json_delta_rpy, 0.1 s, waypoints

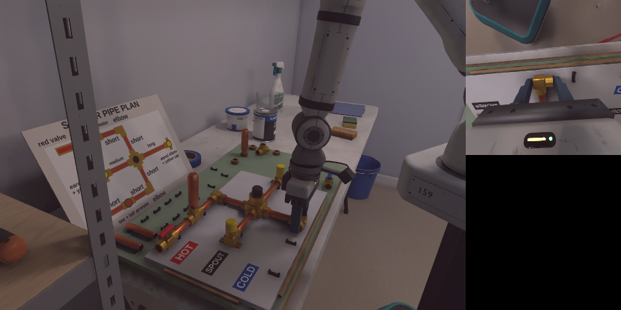R 366 -200 70, 0 0 -100, 85 52 0, 46. Base. Camera 832 246 509, -49 -77 -40, -85 52 3

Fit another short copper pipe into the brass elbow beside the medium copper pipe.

{"arm": {"position": {"x": 8.6, "y": -5.2, "z": 40.0}, "rotation": {"roll": -0.2, "pitch": -0.2, "yaw": 0.0}}, "base": {"forward": 1.0, "left": 0.0, "turn_left": 0.0}}
